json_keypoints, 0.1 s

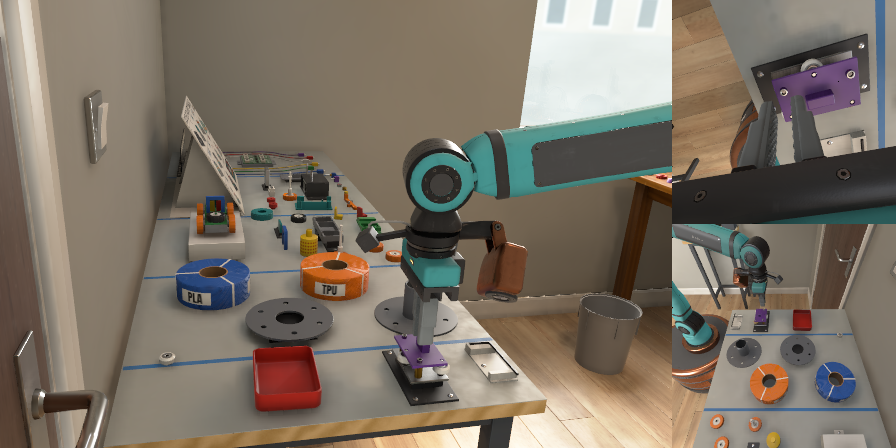R 611 -83 95, 0 0 -100, 6 -100 0, 14. Base. Camera 818 615 494, -11 -94 -32, -99 10 4
{"arm": {"points": [611.3, -83.5, 215.0, 609.8, -66.4, 95.1, 611.8, -100.5, 95.0]}, "base": [0.0, 0.0, 0.000]}

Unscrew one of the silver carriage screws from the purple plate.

{"arm": {"points": [611.5, -83.1, 194.8, 610.0, -65.9, 74.8, 612.0, -100.0, 74.8]}}
